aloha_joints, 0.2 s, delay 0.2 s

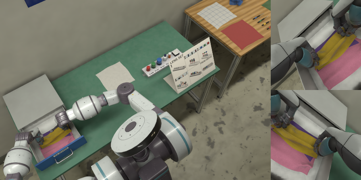R joints 96 2 -89 84 48 -83 80, 681 267 70, -22 1 -98, 97 7 -21, 0, tips 23 62 150, 30 80 154, 6 55 152. L joints 96 71 -88 97 78 -51 14, 696 450 70, -22 2 -98, -94 25 21, 0, tips 20 -47 154, 30 -63 155, 6 -59 154. Torso joints 474. Base. Camera -260 201 1742, 46 -27 -85, -57 -82 -5
[1.677, 1.244, -1.542, 1.689, 1.369, -0.898, 0.253, 0.00, 0.020, -0.047, 0.154, 0.030, -0.063, 0.155, 0.006, -0.059, 0.154, 1.670, 0.041, -1.546, 1.464, 0.841, -1.442, 1.394, 0.00, 0.023, 0.062, 0.150, 0.030, 0.080, 0.154, 0.006, 0.055, 0.152, 0.474, 0.000, 0.000, 0.000]

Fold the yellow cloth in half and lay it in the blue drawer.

[1.660, 1.264, -1.536, 1.722, 1.285, -0.827, 0.344, 0.00, 0.023, -0.071, 0.146, 0.029, -0.049, 0.150, 0.007, -0.055, 0.152, 1.689, 0.048, -1.577, 1.473, 0.791, -1.399, 1.384, 0.00, 0.023, 0.070, 0.147, 0.029, 0.074, 0.152, 0.006, 0.055, 0.151, 0.474, 0.000, 0.000, 0.000]
